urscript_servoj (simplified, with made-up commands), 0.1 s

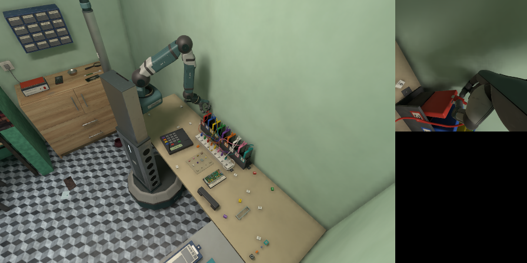R joints 36 49 135 -51 -40, 412 -271 182, -1 -47 -88, 99 -10 5, 2, tips 18 34 107, 19 57 107, 7 45 63. Torso joints 806. Base. Camera -542 -1028 1249, 51 46 -73, 68 -73 1
servoj([0.6340, 0.8557, 2.3482, -0.8902, -0.6900])
rq_move(250)
set_thumb([0.018, 0.034, 0.107])
set_index([0.019, 0.057, 0.107])
set_middle([0.007, 0.045, 0.063])
set_torso([0.806])
set_base([0.000, 0.000, 0.0000])

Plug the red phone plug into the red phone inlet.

servoj([0.6077, 0.8748, 2.3484, -0.8922, -0.6421])
rq_move(255)
set_thumb([0.019, 0.048, 0.099])
set_index([0.022, 0.045, 0.100])
set_base([0.000, 0.000, -0.0006])
